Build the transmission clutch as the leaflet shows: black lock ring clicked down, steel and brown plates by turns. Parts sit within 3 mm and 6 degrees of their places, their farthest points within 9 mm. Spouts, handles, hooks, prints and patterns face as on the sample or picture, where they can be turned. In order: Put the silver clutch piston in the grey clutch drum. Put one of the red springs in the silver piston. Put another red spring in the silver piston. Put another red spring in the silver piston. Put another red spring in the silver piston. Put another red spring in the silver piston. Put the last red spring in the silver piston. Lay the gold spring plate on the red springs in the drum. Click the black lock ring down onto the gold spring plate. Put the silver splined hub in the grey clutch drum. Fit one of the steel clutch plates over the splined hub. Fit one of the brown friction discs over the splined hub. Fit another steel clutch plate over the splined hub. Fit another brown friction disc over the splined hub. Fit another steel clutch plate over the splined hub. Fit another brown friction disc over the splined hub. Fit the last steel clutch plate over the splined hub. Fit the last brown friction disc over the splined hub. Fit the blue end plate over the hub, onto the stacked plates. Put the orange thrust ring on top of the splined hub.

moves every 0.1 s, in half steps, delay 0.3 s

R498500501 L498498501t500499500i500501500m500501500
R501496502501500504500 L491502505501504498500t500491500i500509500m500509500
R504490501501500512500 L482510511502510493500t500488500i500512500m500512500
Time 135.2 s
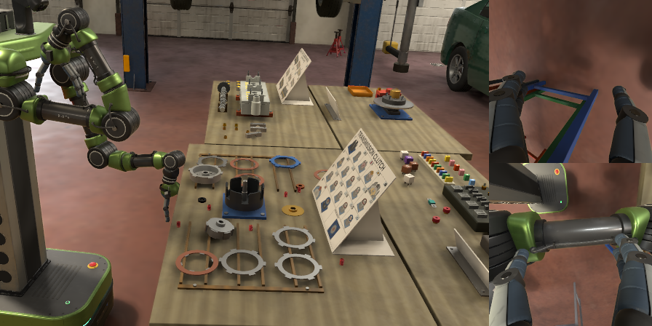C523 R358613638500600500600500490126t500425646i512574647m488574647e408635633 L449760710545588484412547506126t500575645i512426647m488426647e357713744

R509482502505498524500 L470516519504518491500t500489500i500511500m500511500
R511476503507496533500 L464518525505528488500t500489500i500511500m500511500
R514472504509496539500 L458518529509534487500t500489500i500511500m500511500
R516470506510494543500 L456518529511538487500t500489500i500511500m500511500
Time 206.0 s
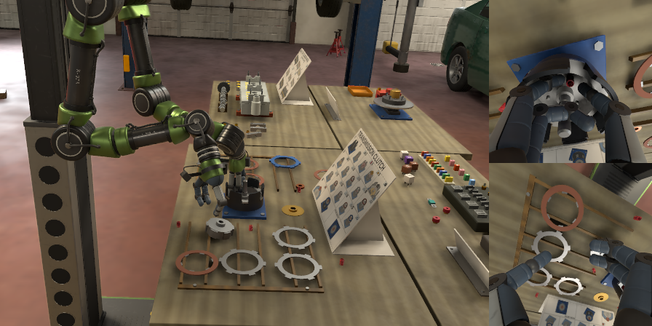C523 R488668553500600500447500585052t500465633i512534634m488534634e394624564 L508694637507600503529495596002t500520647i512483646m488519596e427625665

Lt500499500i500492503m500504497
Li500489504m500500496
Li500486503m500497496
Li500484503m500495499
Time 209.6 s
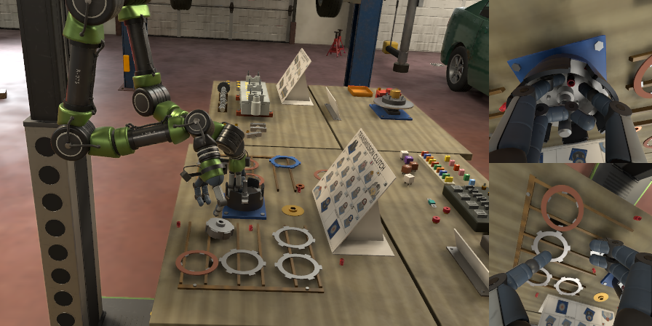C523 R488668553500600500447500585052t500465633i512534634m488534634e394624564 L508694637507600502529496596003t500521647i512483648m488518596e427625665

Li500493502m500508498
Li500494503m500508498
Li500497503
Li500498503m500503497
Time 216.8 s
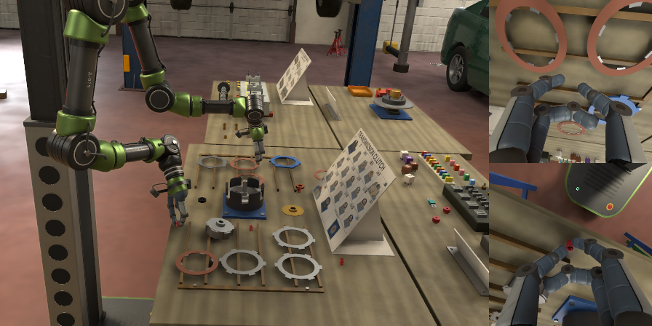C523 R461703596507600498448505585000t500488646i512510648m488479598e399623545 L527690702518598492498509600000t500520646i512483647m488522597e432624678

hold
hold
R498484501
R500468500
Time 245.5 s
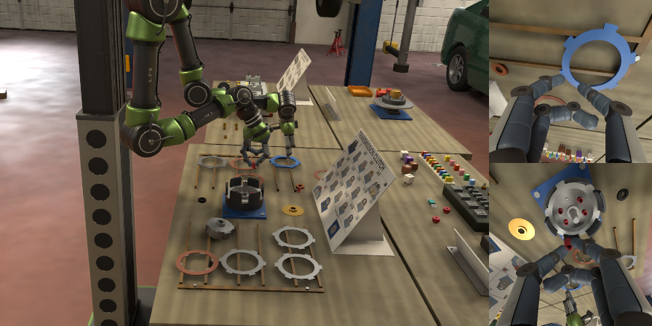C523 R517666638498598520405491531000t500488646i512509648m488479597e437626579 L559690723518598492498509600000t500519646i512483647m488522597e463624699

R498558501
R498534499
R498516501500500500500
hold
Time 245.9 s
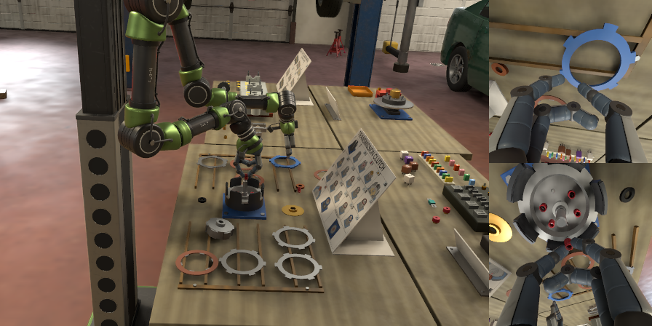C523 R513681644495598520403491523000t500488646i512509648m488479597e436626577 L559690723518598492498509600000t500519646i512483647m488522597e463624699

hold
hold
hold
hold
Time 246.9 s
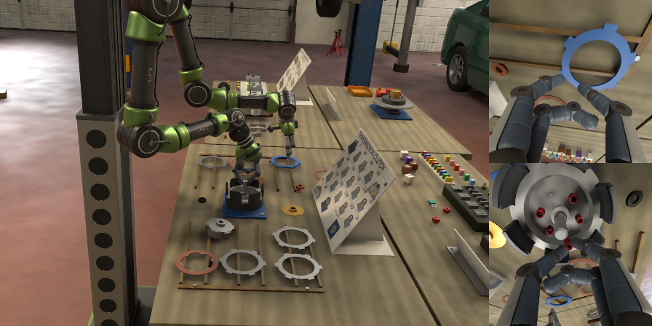C523 R512686643495598520403491522000t500488646i512509648m488479597e435626577 L559690723518598492498509600000t500519646i512483647m488522597e463624699

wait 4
R498508499
R496518499
R496526501
R498528501
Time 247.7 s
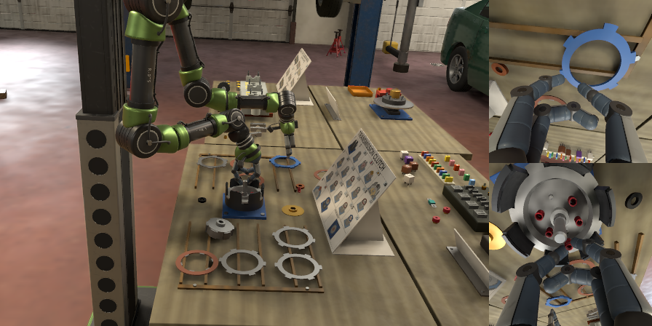C523 R512686642495598520403491522000t500488646i512509648m488479597e435626576 L559690723518598492498509600000t500519646i512483647m488522597e463624699

R498526501
R498522499
R498518501
R500516500
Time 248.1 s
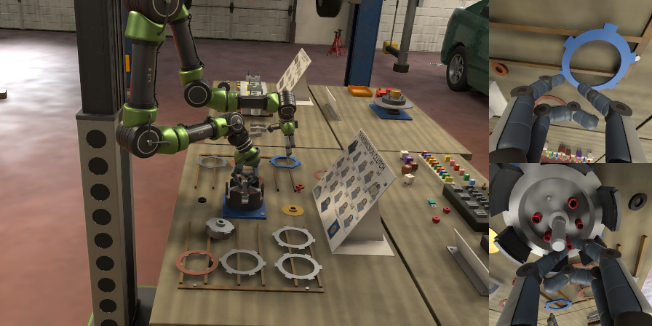C523 R512690643495598520403491522000t500488646i512509648m488479597e435626576 L559690723518598492498509600000t500519646i512483647m488522597e463624699

hold
R500504500
hold
hold
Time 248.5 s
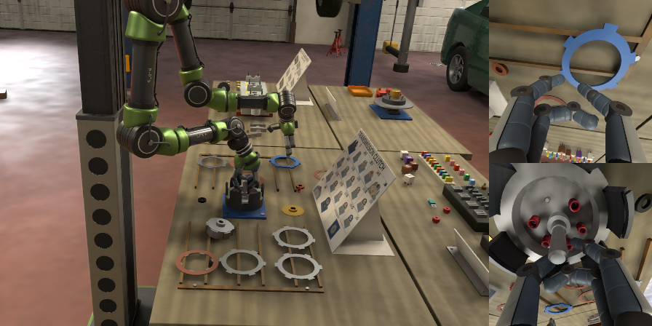C523 R512694643495598520403491522000t500488646i512509648m488479597e435626577 L559690723518598492498509600000t500519646i512483647m488522597e463624699

hold
hold
R498502499
hold
hold
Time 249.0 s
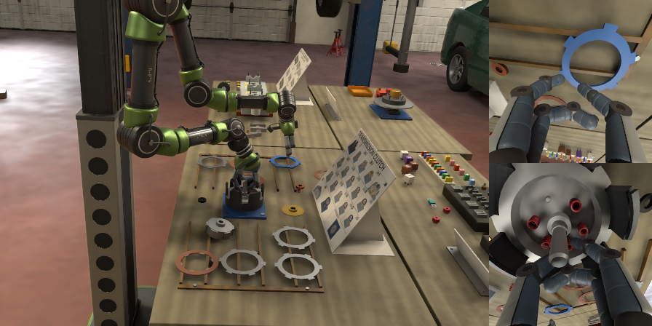C523 R512694643495598520403491522000t500488646i512509648m488479597e435626577 L559690723518598492498509600000t500519646i512483647m488522597e463624699

Rt500502499i500499499
Rt500502498i500499498
Rt500504497i500498497
Rt500505496i500496496
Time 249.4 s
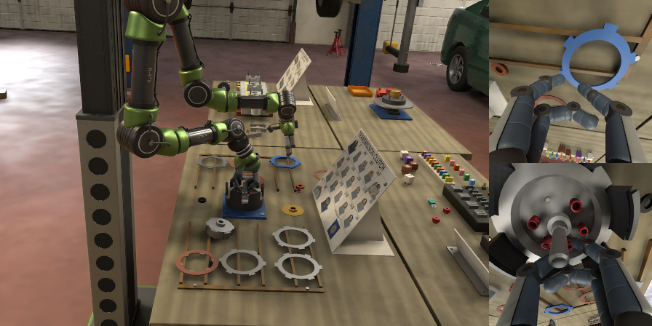C523 R512694643495598520403491522000t500488646i512509648m488479597e435626577 L559690723518598492498509600000t500519646i512483647m488522597e463624699

Rt500489498i500506498
Rt500487499i500510499
Rt500485500i500513501
Rt500492502i500508503
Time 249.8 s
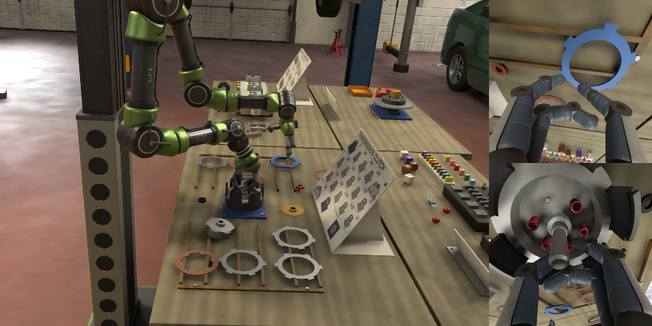C523 R512695643495598520403491522000t500489644i512511646m488479597e435626577 L559690723518598492498509600000t500519646i512483647m488522597e463624699

Rt500500502i500502503
Rt500505502i500495502
Rt500510502i500492501
Rt500506501i500492501
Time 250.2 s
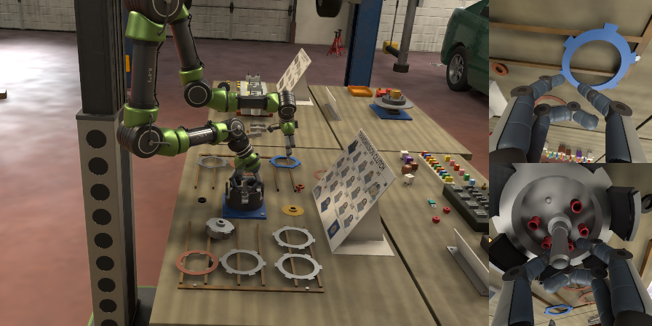C523 R512694642495598520403491522006t500475645i512517646m488479597e435626577 L559690723518598492498509600000t500519646i512483647m488522597e463624699

Rt500501500i500494501
Ri500502500
Ri500505499
Ri500508498
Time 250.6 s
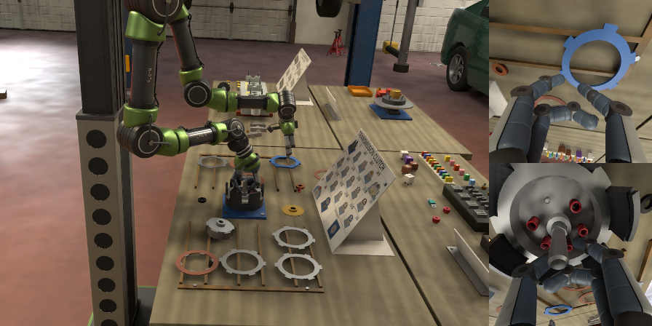C523 R512695643495598520403491522000t500482647i512510648m488479597e435626577 L559690723518598492498509600000t500519646i512483647m488522597e463624699

Rt500500499i500505499
Ri500506500
R498494501i500507501 L498498494
R498470501i500507501 L501502468500502500500
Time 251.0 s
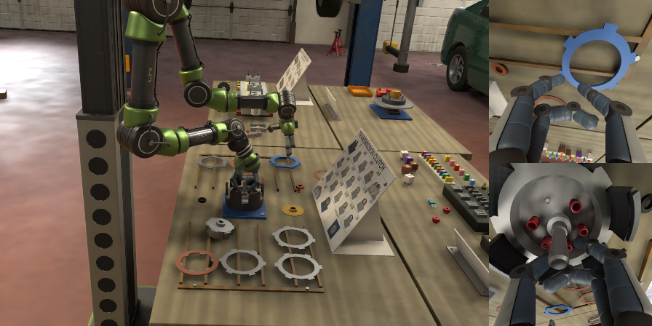C523 R512695643495598520403491522000t500480646i512513646m488479597e435626577 L559690723518598492498509600000t500519646i512483647m488522597e463624699

R498440501i500507502 L505504438500504500500
R498408499i500502501 L508506406500506500500
R502392491i500497500 L512508384500508500500
R517406464i500495499 L513508371500510500500
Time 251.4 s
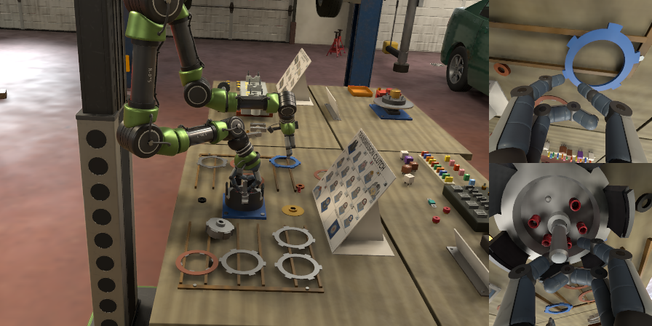C523 R512692643495598520403491522002t500481645i512520647m488479597e435626577 L559690720518598491498509600000t500519646i512483647m488522597e463624699

R536436431 L515508365499510498500
R552474406 L515510365498510499500
R559502394 L514510367498508499500
R560522391 L513508378498508501500
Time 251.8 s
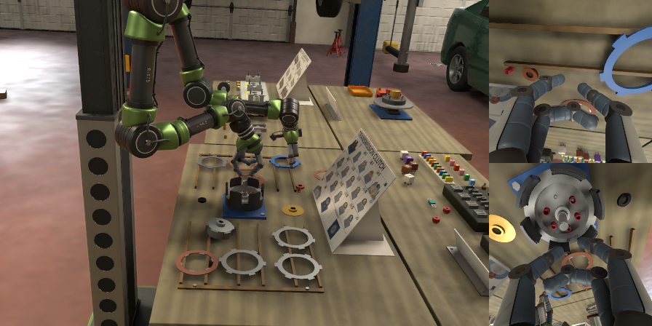C523 R515675638495598520403491522001t500481645i512518647m488479597e433626576 L562692698518598491504508600000t500519646i512483647m488522597e466624694

R560532391 L510506391498508501500
R560538391 L507504417
R559544395 L504504443500504500500
R551550408 L503502468
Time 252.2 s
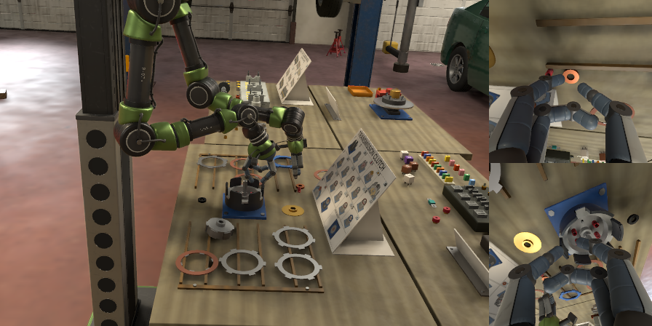C523 R524676622495598521403490522000t500480645i512517647m488479597e431625579 L564694678518598490508509599000t500519646i512483647m488522597e470622689

R541552426
R525548451
R513540473
R503524489
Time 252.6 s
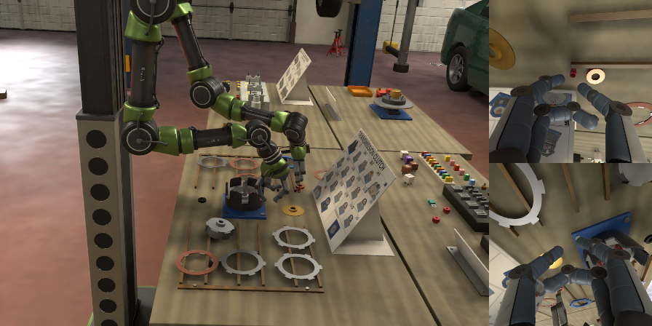C523 R534684605495598521403490522000t500480645i512517647m488479597e434626584 L565695668517598490510509599000t500519646i512483647m488522597e474620685

hold
R498502501
hold
hold
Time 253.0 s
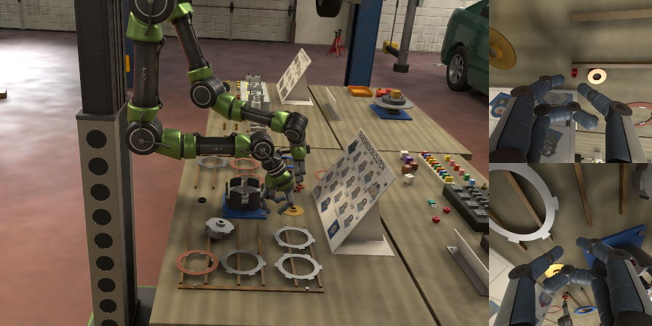C523 R537690600495598521403490522000t500480645i512517647m488479597e436626585 L565695668517598489510509599000t500519646i512483647m488522597e474620685

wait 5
L500510500500512500500
L502524501500522500500
L502532501500524500500
L502534501498518501500
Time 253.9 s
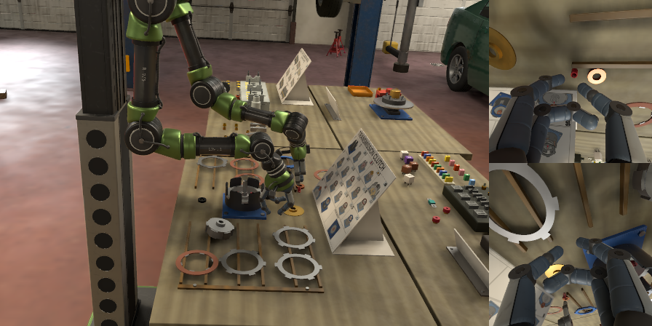C523 R537691600495598520403491522000t500480645i512517647m488479597e436626585 L565695668517598489510509599000t500519646i512483647m488522597e474620685

L500528500
L498522501
L498512501
hold
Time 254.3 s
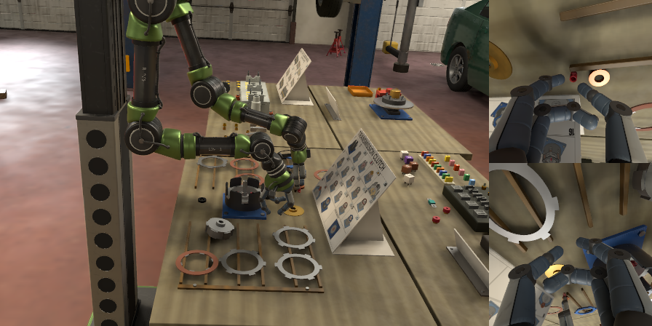C523 R537691600495598520403491522000t500480645i512517647m488479597e436626585 L566699668516598487522509597000t500519646i512483647m488522597e474620685

hold
hold
Lt500491500i500509500
hold
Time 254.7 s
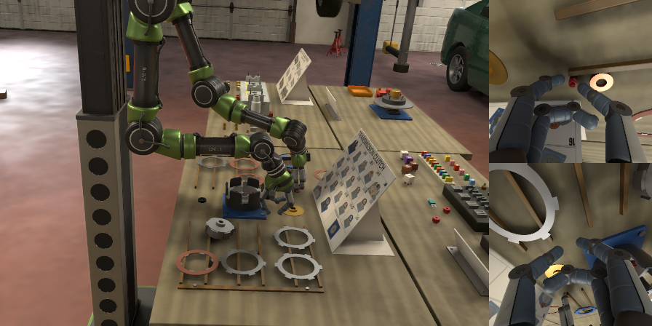C523 R537691600495598520403491522000t500480645i512517647m488479597e436626585 L566702668515598486524510597000t500519646i512483647m488522597e475620685

hold
hold
Lt500496499i500506498
Lt500495499i500508497
Lt500494498i500510496
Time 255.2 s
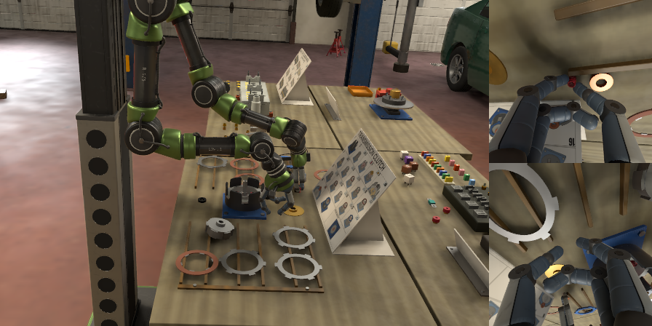C523 R537691600495598520403491522000t500480645i512517647m488479597e436626585 L566702668515598486524510597000t500512646i512489648m488522597e475620685

Lt500493498i500512495
Lt500493497i500514494
Lt500492496i500515493
hold
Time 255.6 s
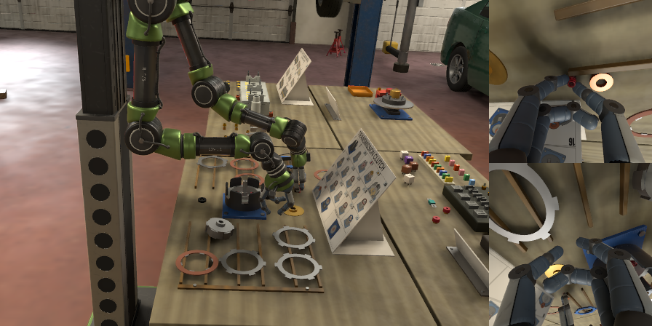C523 R537691600495598520403491522000t500480645i512517647m488479597e436626585 L566702668515598486524510597000t500511646i512490647m488522597e475620685

hold
hold
Rt500488499i500515498m500510514 L498482501t500499500i500502499
Rt500485487i500515484m500542532 L498466501i500503499
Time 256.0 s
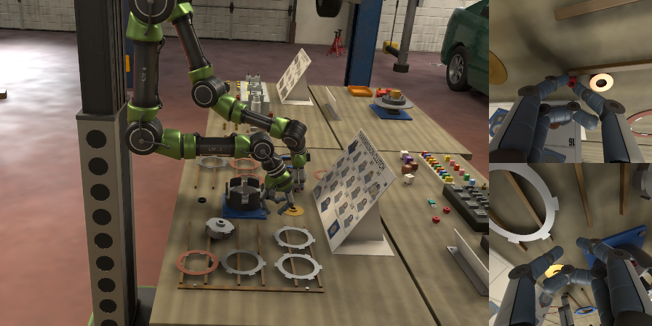C523 R537691600495598520403491522000t500480645i512517647m488479597e436626585 L566703668515598486524510597000t500511645i512491647m488522597e475620685

Rt500488484m500547531 L498448501i500505498
Rt500496486i500505487 L498436499500504500500t500497500i500507498
Rt500500496i500506499 L490424495500512500500t500495499i500509497
Rt500500502i500501502m500505501 L476416488500522500500t500494498i500511496
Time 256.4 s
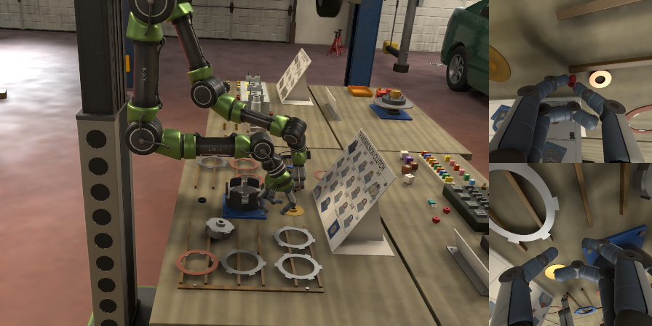C523 R537691600495598520403491522024t500470640i512526639m488497618e436626585 L566699668515598486523510597000t500512646i512490647m488522597e474620685

Rt500504499i500497499m500503501 L451414475500532500500
Rt500505496i500496496m500498499 L426420461500538500500
Rt500511492i500491494m500494497 L407436450500540500500t500498499i500502499
Rt500501499i500498499m500502500 L396450443500542500500t500497498
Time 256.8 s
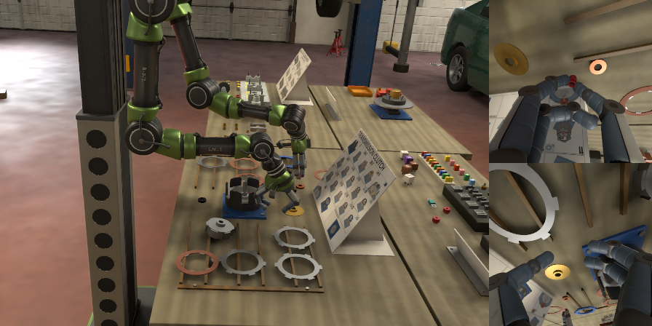C523 R537691600495598520403491522043t500468632i512532633m488525630e436626585 L564686667514598485531510594000t500512647i512491647m488522597e470622687

Ri500500501 L391460438500542500500t500496497i500504498
Rm500505502 L390466436500542500500t500495497i500507497
L393468431498542501500t500494497i500509496
L396466428498542501500i500511495
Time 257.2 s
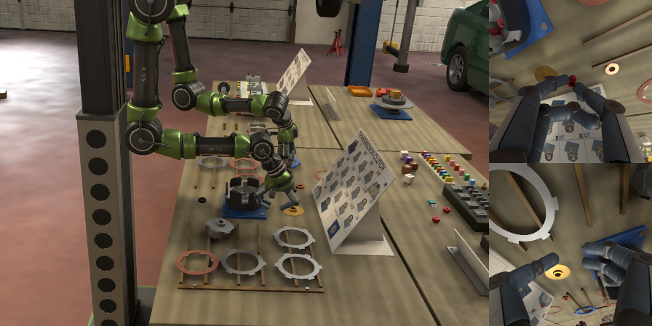C523 R537691600495598520403491522032t500475627i512525629m488523629e436626585 L548675658511598483553509584000t500512646i512489648m488522597e457625689

L403464422498542501500
L409462414498542501500
L417466405499542502500
L426478403501542502500
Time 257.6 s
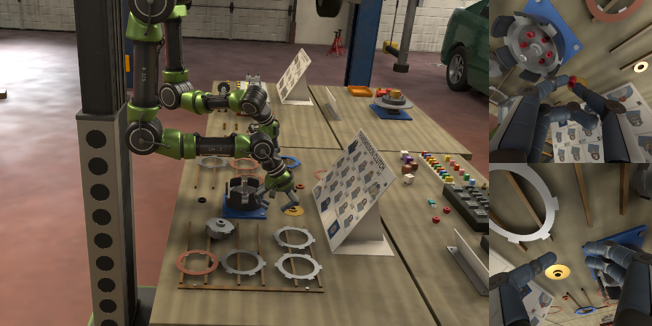C523 R537691600495598520403491522037t500472629i512527630m488527630e437626585 L530670646507598480572509569000t500511645i512490647m488522597e445627694

L444520420501542502500
L461566445498540501500
L479592471498536501500
L488596489498528501500
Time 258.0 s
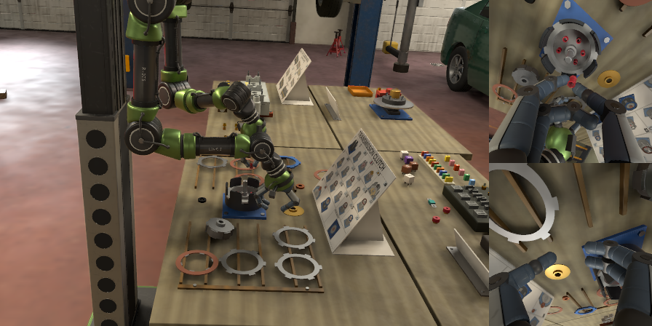C523 R537691600495598520403491522037t500472629i512527630m488527630e437626585 L516665630501598480587509549000t500511645i512490647m488522597e443627695

R497498503 L496578499498518501500
L497556503
L499530502
L498514501
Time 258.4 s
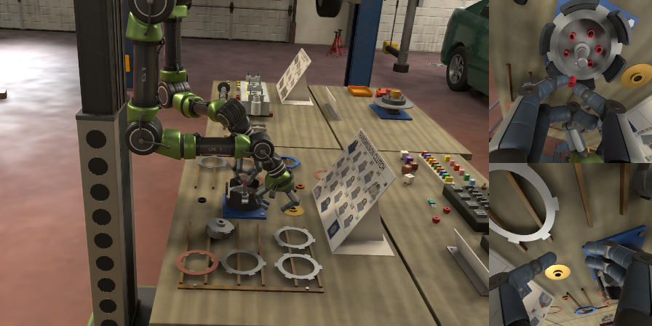C523 R537691600495598520403491522037t500472629i512527630m488527630e437626585 L513680624497598480595509530000t500511645i512490647m488522597e442627696

hold
hold
hold
hold
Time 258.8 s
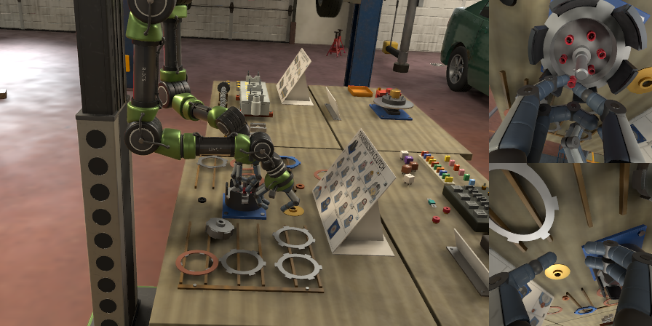C523 R537691600495598520403491522037t500472629i512527630m488527630e437626585 L513685624496598480596510528000t500511645i512490647m488522597e442627696

hold
L498510501
L498520501
L500530500
L500530500
L500528500
L500524500
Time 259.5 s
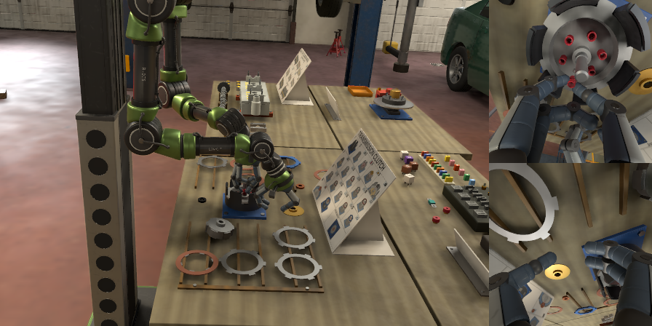C523 R537691600495598520403491522037t500472629i512527630m488527630e437626585 L513687624496598480595510528000t500511645i512490647m488522597e442627696

L500520500
L499516498
L499510498
hold
